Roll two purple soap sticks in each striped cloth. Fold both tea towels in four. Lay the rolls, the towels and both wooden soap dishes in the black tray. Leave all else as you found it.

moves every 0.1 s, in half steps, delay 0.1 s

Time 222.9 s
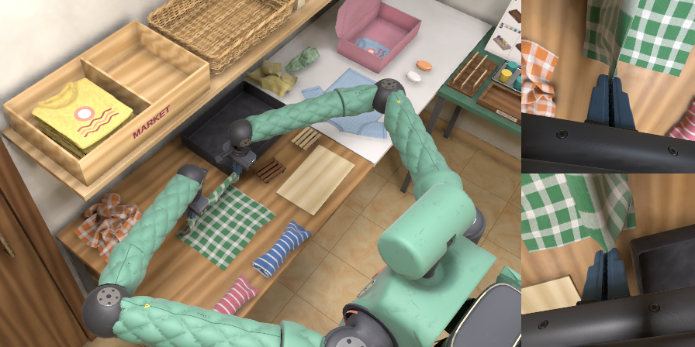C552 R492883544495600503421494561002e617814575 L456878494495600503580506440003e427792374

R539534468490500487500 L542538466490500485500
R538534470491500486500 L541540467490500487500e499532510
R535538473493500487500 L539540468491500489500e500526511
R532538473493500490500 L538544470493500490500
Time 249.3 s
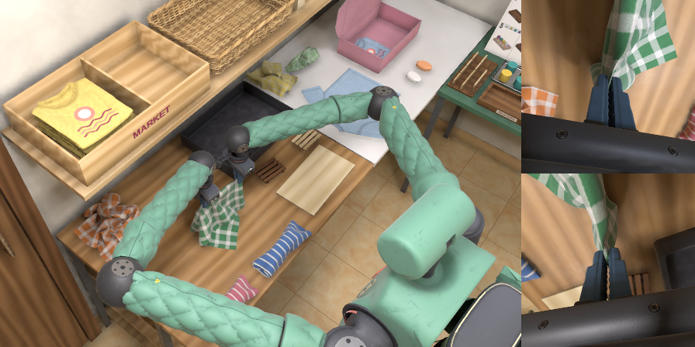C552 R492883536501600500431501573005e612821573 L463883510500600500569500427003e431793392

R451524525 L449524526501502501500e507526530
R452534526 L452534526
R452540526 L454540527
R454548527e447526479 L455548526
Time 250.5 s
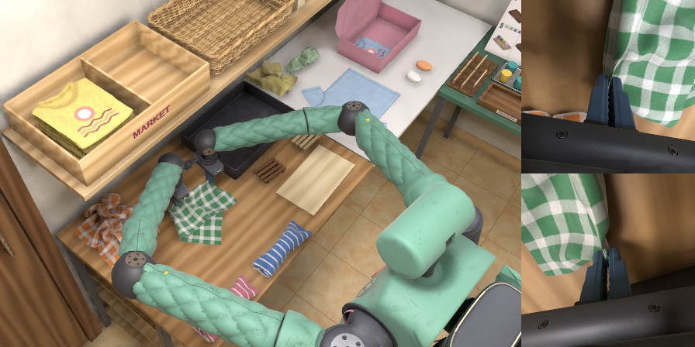C552 R465906552501600500432500573005e590831565 L437906526500600500568500426003e435809405

R497502503
R501496499
hold
L501496499
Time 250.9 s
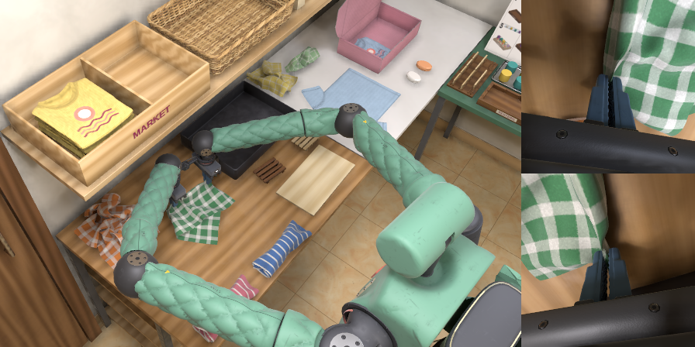C552 R464908554500600500432500573005e589832564 L435909527499600500568500426003e436811406

R501498499500502500535 L500498500500500500537
hold
hold
hold
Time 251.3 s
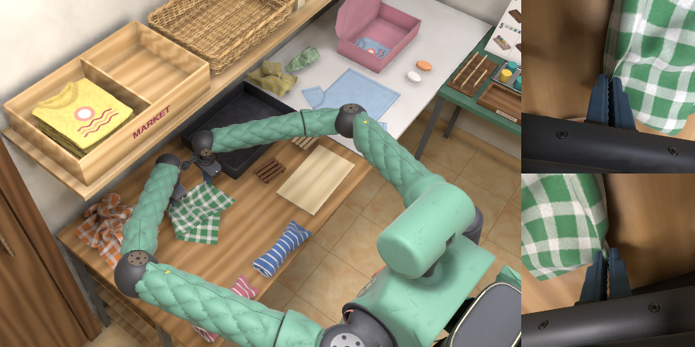C552 R464909554500600500433500574014e589832564 L435909527499600500568500426007e436811407

hold
hold
hold
hold
R503472497500498500500 L503472491500486500500
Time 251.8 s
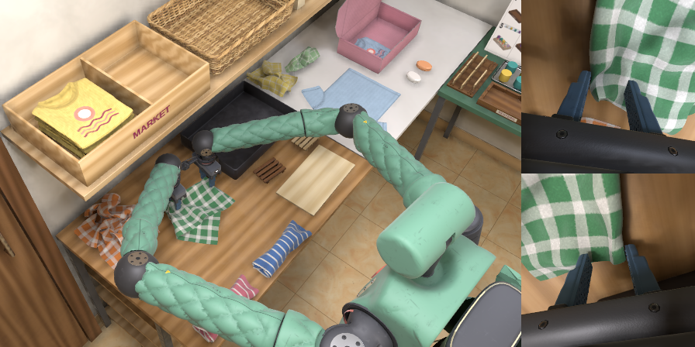C552 R464909554500600500433500574040e589832564 L435909527499600500568500426040e436811406

R504450496500496500500 L503450486500472500500
R506448494500496500500 L504446482501464499500e497482497
R508470494e489494497 L510468481501464499500
R510486496500498500500 L511484480499464499500
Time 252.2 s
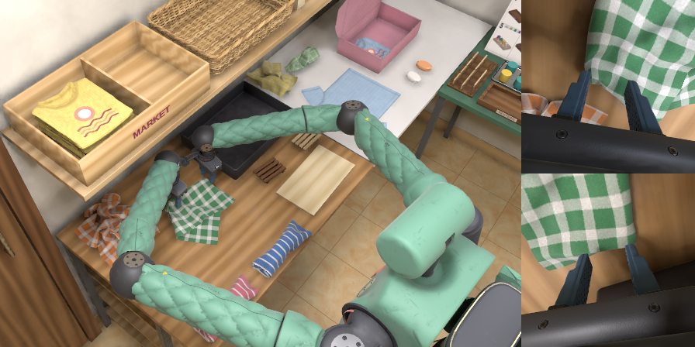C552 R464901553500600500431500572040e590830565 L435901525500600500580500440040e434807403

R510492496 L511490480499466499500
R513498493 L512494479500466500500
R514496491500498500500 L512492476500466500500
R515494490 L517492474500466500500
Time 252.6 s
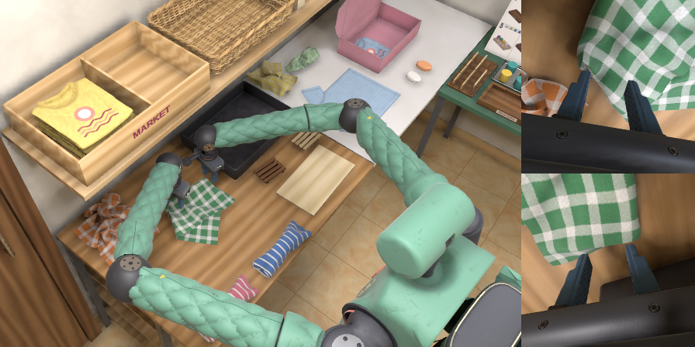C552 R466900552500600500430500572040e592828566 L438900521500600500593500462040e433804400

R517494491 L518492473500466500500
R518494493e494510497 L519494474500466500500e500502497
R517496491500498500500e497510497 L519494474500464500500
R517496491e499504499 L519494474500464500500
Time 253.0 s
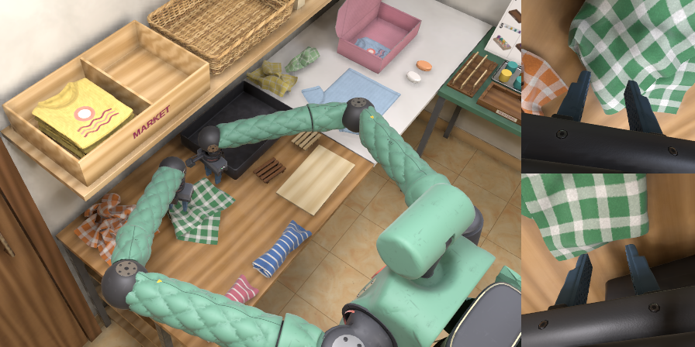C552 R470900551500600500430500571040e594828567 L441899516500600500599500486040e431803396

R517496491e499504499 L519494474500466500500
R515496490 L519496474500466500500
R514498489500498500500 L522496474500464500500
R514496491 L522498477499464499500
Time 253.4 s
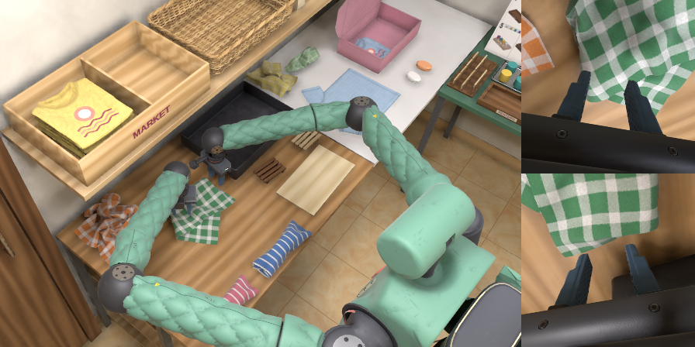C552 R472900549500600500429500570040e597828568 L445898511500600500599500511040e430801392

R514496491 L521498479499464499500
R513498490 L522498480500466500500
R513498487499498499500 L522496480500466500500e500504500
R511498489 L524498481500466500500e501500504
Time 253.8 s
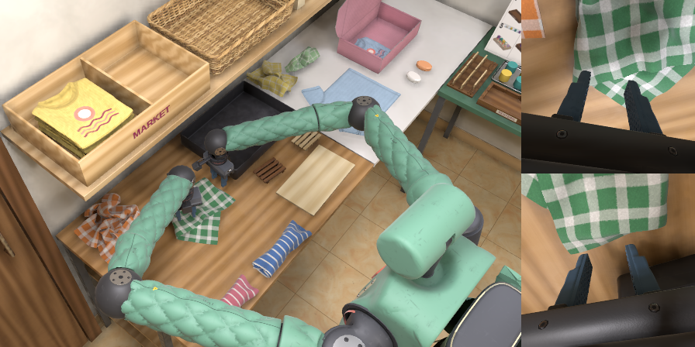C552 R475900547500600500428500570040e599828569 L449898507500600500593500536040e429801389

R510498487500498500500 L524498484500466500500
R510500487 L525500486500466500500
R510500487 L527500487500466500500
R511502489500498500500 L528502486500464500500
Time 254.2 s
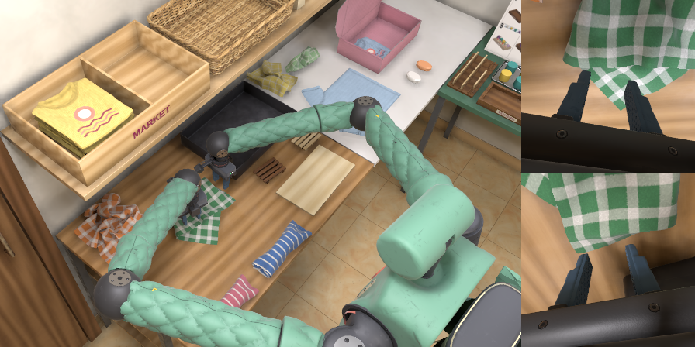C552 R477900545500600500428500569040e600829569 L454899504500600500582500557040e429799387

R510504487 L528502486500464500500
R510504487 L527502487500464500500e503506511
R508504489 L528504488500466500500
R508504489500498500500 L528504491500466500500
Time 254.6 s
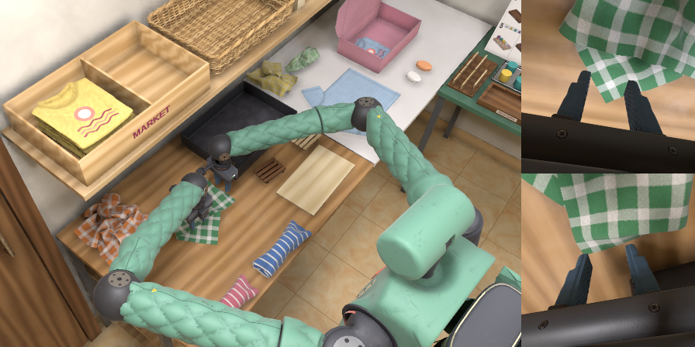C552 R479901543500600500427500568040e601830569 L459900501500600500565500576040e429799387

R508504489 L528506491500466500500
R507504487 L528506491500466500500
R507504487 L528506491500466500500
R506508489500498500500 L528510491500464500500e503510514
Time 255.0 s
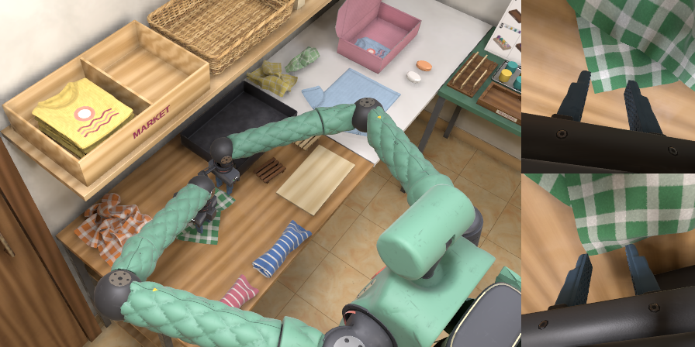C552 R480903541500600500426500568040e602830569 L465902500500600500544500590040e429800387

R507510490 L528514494500464500500
R504512490 L527518495500466500500
R504514490 L527522498500468500500
R503508494 L517514497500480500500
